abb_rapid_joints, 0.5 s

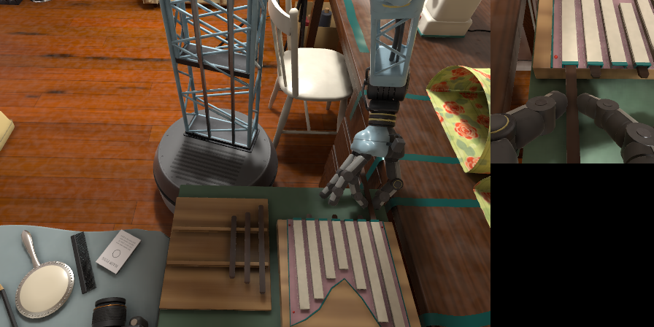R joints -50 87 29 97 52 -72 67, 403 584 43, 73 13 -67, 22 -98 4, 7, tips 0 -17 176, 30 95 176, 0 13 179, -30 103 173. Torso joints 771. Camera 852 397 706, -56 -16 -81, -30 95 2
MoveAbsJ [-49.7,86.7,29.2,97.3,52.5,-72.1,66.8], vmax, fine, tool0;
g_MoveTo 6.5;
Set_thumb [0.0,-16.6,175.8];
Set_index [30.3,95.4,175.8];
Set_middle [0.0,13.2,178.6];
Set_ring [-30.3,102.9,173.5];
Set_torso [770.9];

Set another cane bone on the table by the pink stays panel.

MoveAbsJ [-49.2,86.6,28.3,95.4,52.3,-69.9,65.5], vmax, fine, tool0;
g_MoveTo 0.0;
Set_thumb [0.0,-7.2,172.7];
Set_index [30.3,95.5,175.8];
Set_middle [0.0,-1.8,172.6];
Set_ring [-30.3,107.9,170.0];
Set_torso [773.5];
